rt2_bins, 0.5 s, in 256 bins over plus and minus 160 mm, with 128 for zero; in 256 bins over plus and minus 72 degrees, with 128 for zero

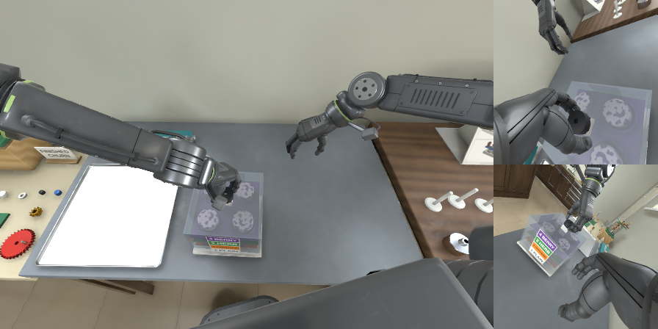R 445 -257 212, 0 0 -100, 19 98 0, 54, tips 12 6 105, 20 72 106, 5 72 106, -9 34 56, -18 32 50. L 384 -27 191, -10 12 -99, -62 77 16, 45, tips 13 -11 104, 20 -68 105, 6 -69 105, -8 -34 55, -18 -33 50. Base. Camera 127 -17 655, 58 -14 -80, -24 -97 0

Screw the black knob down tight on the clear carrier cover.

0 128 127 128 128 128 128 85 128 128 128 128 128 128 128 128 128 128 128 128 128 128 128 129 127 128 129 127 230 114 128 128 128 128 128 128 128 128 128 128 128 128 128 128 128 128 128 128
